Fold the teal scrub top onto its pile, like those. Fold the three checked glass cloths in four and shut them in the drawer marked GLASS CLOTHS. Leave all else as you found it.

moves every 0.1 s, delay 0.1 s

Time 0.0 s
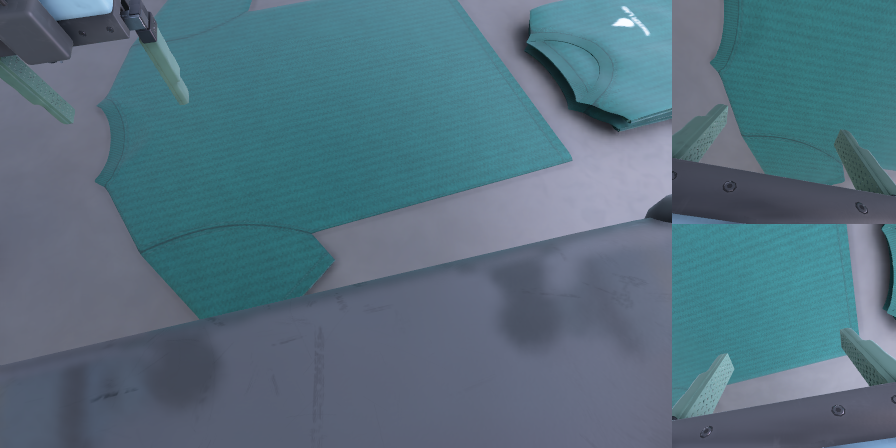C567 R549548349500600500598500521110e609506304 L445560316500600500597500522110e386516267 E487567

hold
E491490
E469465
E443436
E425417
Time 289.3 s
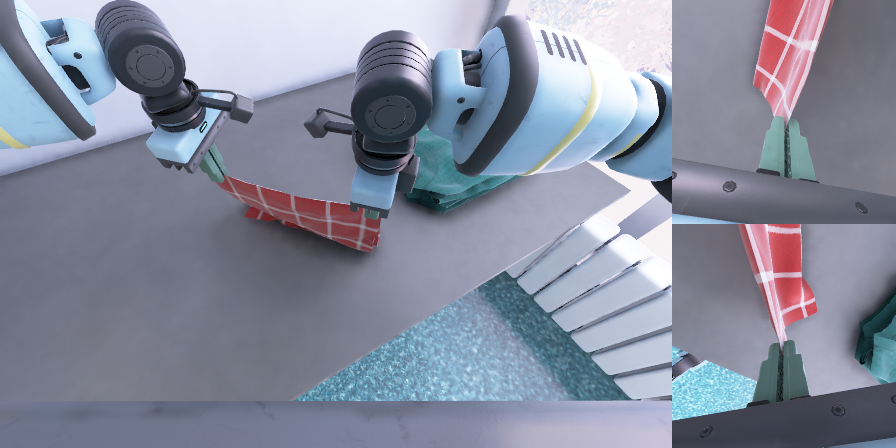C554 R516590324503599514527485595002e589541301 L452590342505599514473515405002e387534288 E500554

R496514485504500499500 L496514485504500499500
R496514486504500498500 L496514485504500499500e487504489
R496514485504500498500 L496514485504501499500e488503489
R496514485504500499500 L496514485504501498500
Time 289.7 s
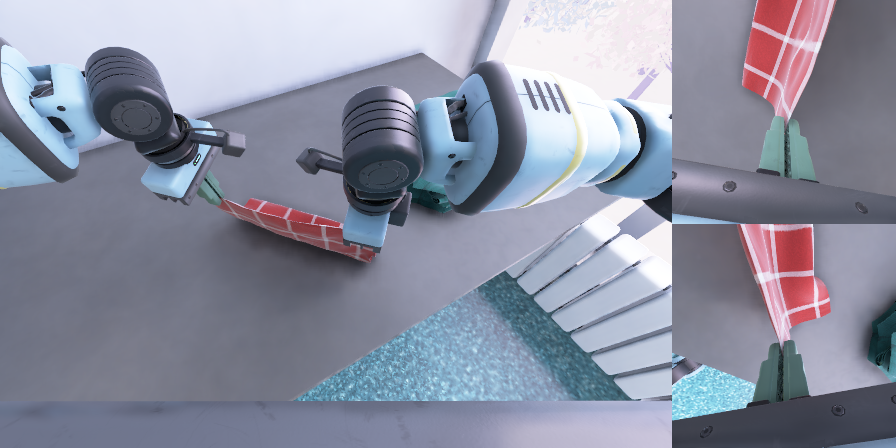C554 R515595318505598520527480594002e588543302 L450595337506598519474520406002e383535284 E500554

R496514485504500499500 L496514485504500498500
R496514485504500499500 L496514485504500499500
R496514485505500499500 L496514486505500499500
R496514486505500499500e490504502 L496514486505500499500
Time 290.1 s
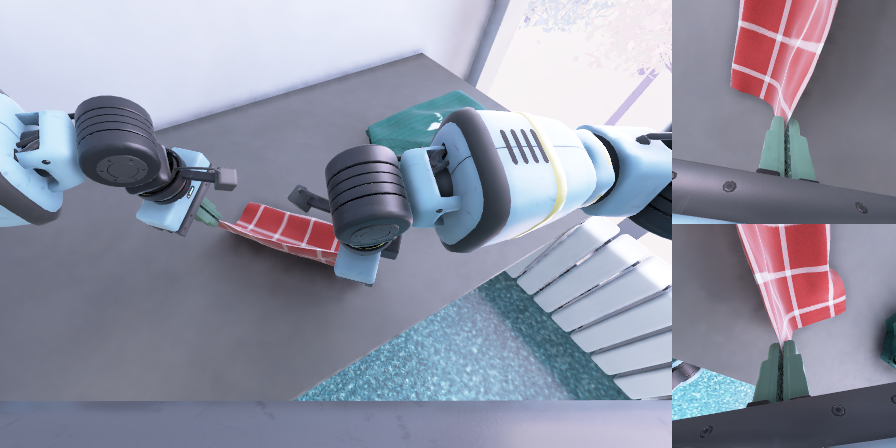C554 R513602311507596527526472592002e585548302 L448602329508596527473528408002e377540277 E500554

R496514486504500499500 L496514486504500498500
R496514485504500499500 L496514485504500498500
R496514486505500499500 L496514486505500499500
R496514486505500498500 L496514485505500499500
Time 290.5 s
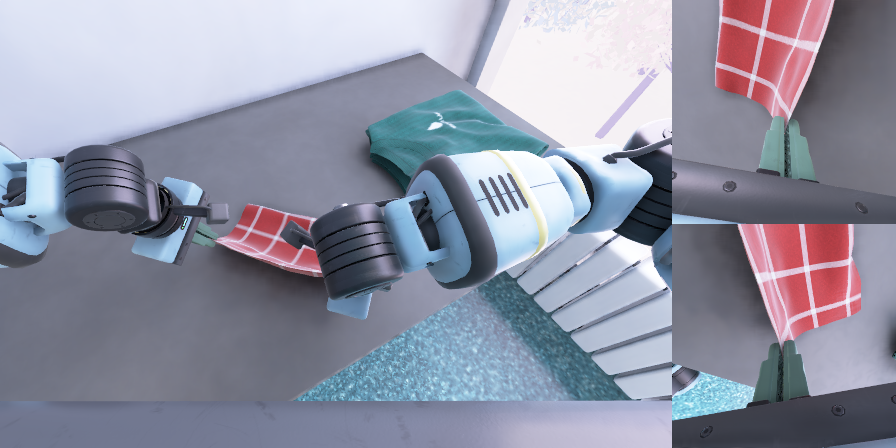C554 R511608304509594534526465590002e580550303 L447608323510594533474535410002e372543272 E500554

R496514486504500498500 L496514485504500499500
R496514485504500499500 L495515486504500499500
R496514485504500499500 L496514486505500498500
R495514486505500499500 L496514486505500498500
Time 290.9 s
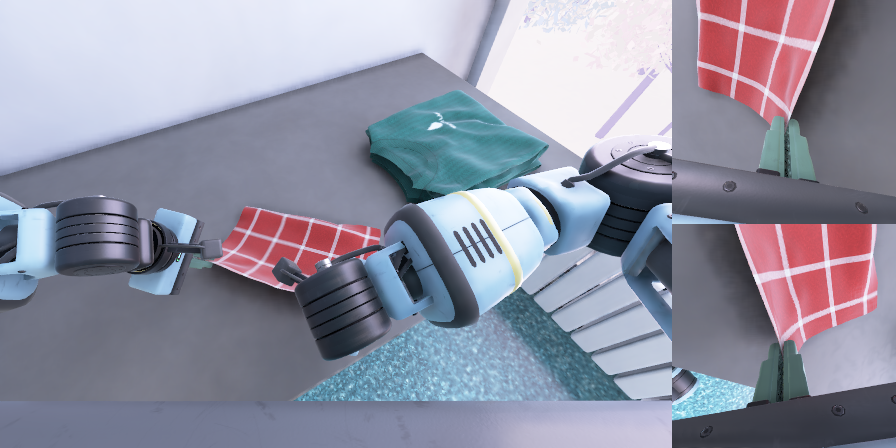C554 R509615298511591540525459588002e573555303 L445615317511591540475541412002e369547266 E500554

R496515486505500499500e480503500 L496514485504500499500e494505488
R497513487504500499500e479496501 L497513486504500499500
R498507492502500499500e486496501 L498508492
R499503497e495499501
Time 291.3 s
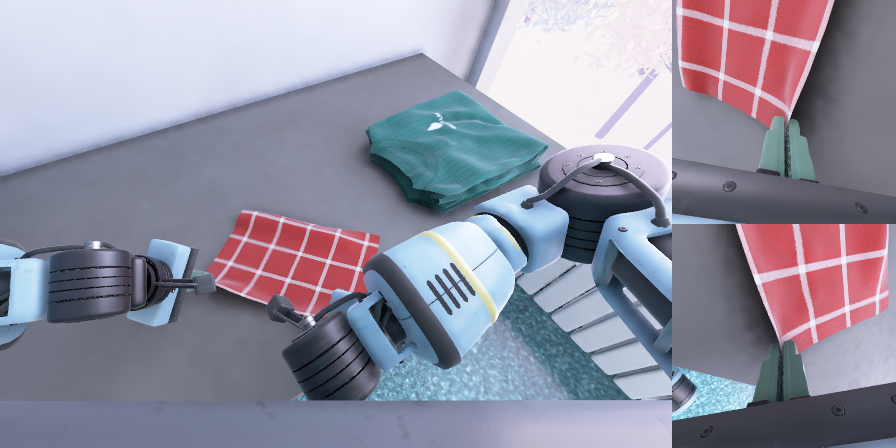C554 R507621292512588546524453585002e566556303 L443621311513588545476547415002e366550262 E500554

L500500500
hold
hold
hold
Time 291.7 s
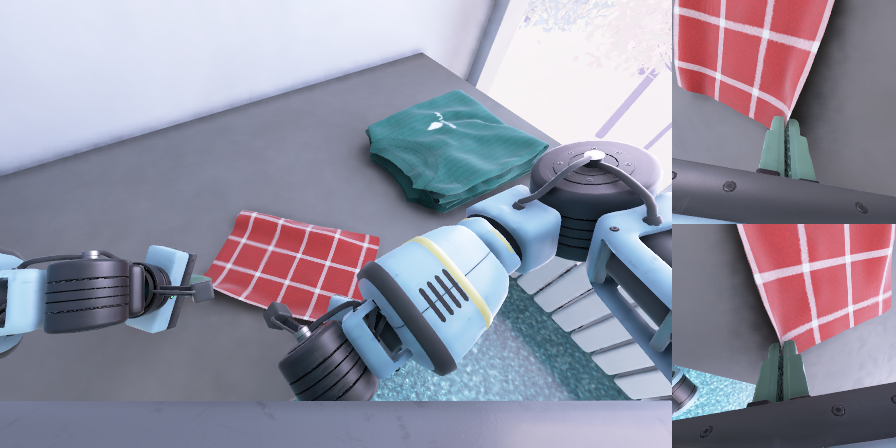C554 R507621292513588546524453585002e566556303 L443621311513588545476547415002e366550261 E500554

L499501500
L499501501
hold
hold
hold
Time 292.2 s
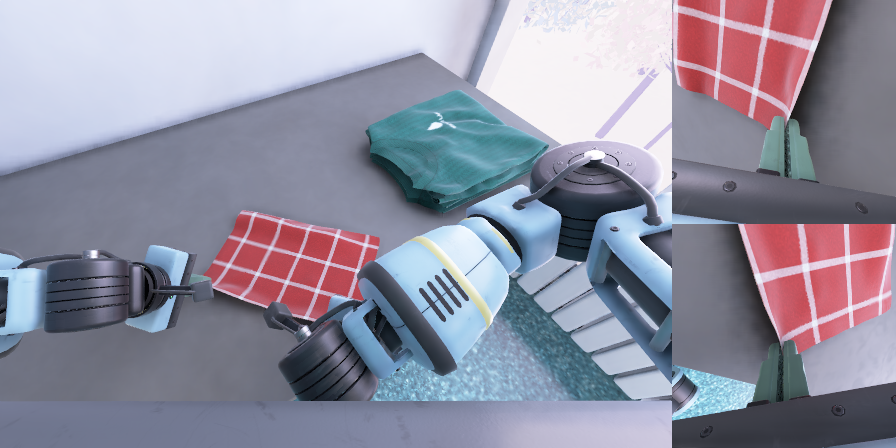C554 R507621292513588546524453585002e566556303 L443621311513588545476547415002e366550261 E500554

R501491505498500501500 L501490505498500501500
R503481510495500501500 L502481510495500502500
R505478513494500501500 L504478513494500502500
R504479513494500502500 L504479513494500502500
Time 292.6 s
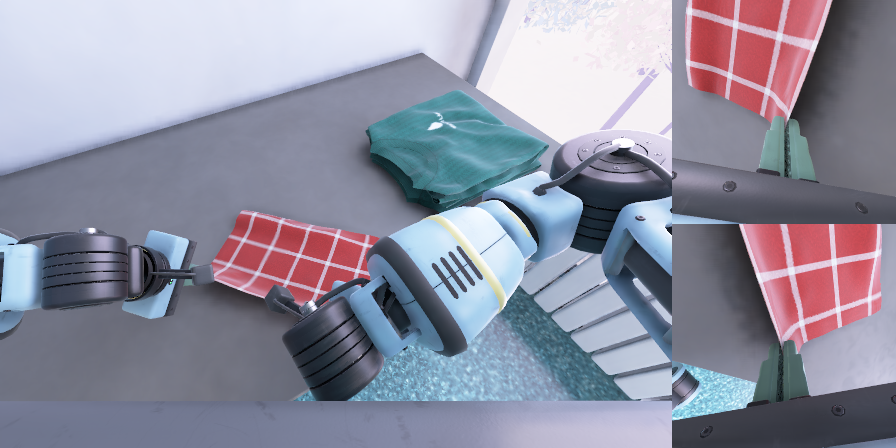C554 R508616295512590541525457587002e569553304 L443616314512590541475543413002e367547263 E500554

R503479513494500502500 L504479514494500502500
R504480514494501501500 L504480514494500502500
R504481515494501501500 L504480514495500502500e508484514
R504482515494500502500 L503481515495500502500e511485515
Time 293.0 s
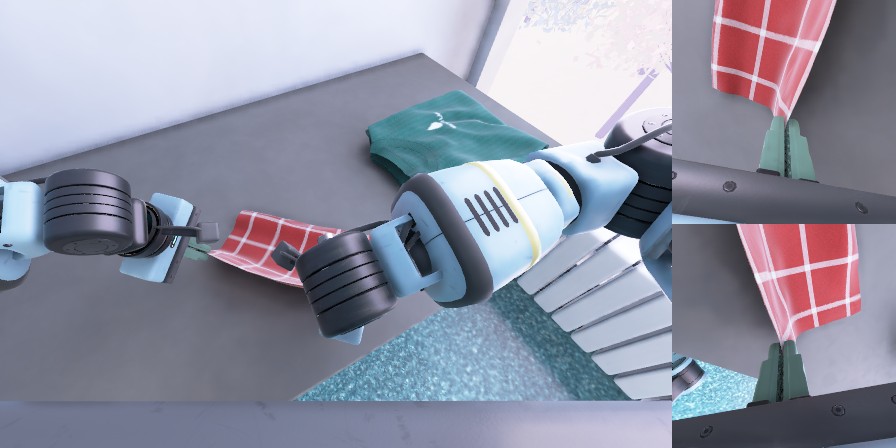C554 R510606302509594531527467591002e579546304 L445606320509594532474533409002e372541271 E500554

R504482515494500502500 L504482515494500502500
R505482516495500501500 L505483515494500501500
R505483516496500501500 L505482516496500501500
R504483517496500501500 L504482517496500501500
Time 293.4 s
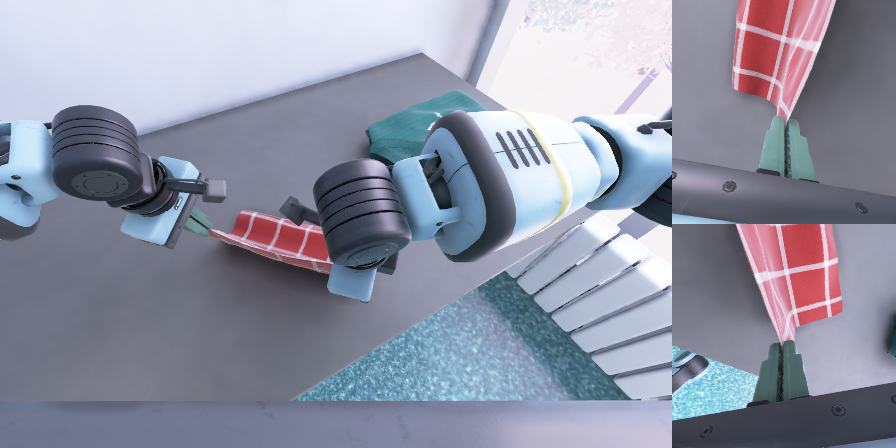C554 R512598308507597524527475593002e585541303 L447598327507597524473525407002e376536277 E500554

R505483517496500501500e509488498 L505483517496500501500
R505484518496500501500 L505484518496500502500
R505484518496500501500 L505484518496500502500
R505485518496500501500 L505484519496500501500
